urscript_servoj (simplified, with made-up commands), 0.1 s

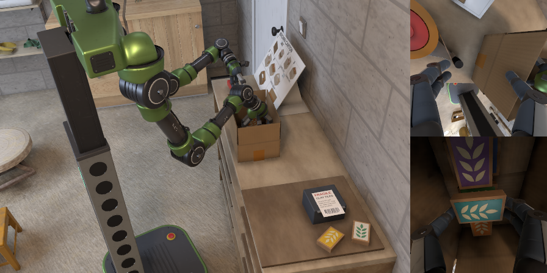R joints -23 16 93 -21 -74 -133, 597 -22 73, 5 16 -99, -94 35 0, 79, tips 0 -48 145, 12 49 147, -12 49 147. L joints 13 30 74 71 -107 92, 641 182 149, 7 -48 -88, -8 -88 47, 99, tips 0 59 145, 12 -58 146, -12 -58 147. Torso joints 669. Base. Camera -179 -1281 1193, 30 73 -61, 90 -44 -8
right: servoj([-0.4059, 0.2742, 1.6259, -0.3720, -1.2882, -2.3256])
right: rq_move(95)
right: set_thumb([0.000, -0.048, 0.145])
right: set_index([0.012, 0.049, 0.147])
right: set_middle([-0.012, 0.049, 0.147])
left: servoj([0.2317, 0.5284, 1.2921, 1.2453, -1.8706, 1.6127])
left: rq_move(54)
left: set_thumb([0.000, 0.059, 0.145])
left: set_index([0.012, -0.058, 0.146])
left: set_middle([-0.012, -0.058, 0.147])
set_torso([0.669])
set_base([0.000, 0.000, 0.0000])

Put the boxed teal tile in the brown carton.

right: servoj([-0.4070, 0.2584, 1.5706, -0.3820, -1.2183, -2.2954])
right: rq_move(125)
right: set_thumb([0.000, -0.040, 0.145])
right: set_index([0.012, 0.042, 0.147])
right: set_middle([-0.012, 0.042, 0.147])
left: set_index([0.012, -0.058, 0.147])
set_base([0.000, 0.000, 0.0003])
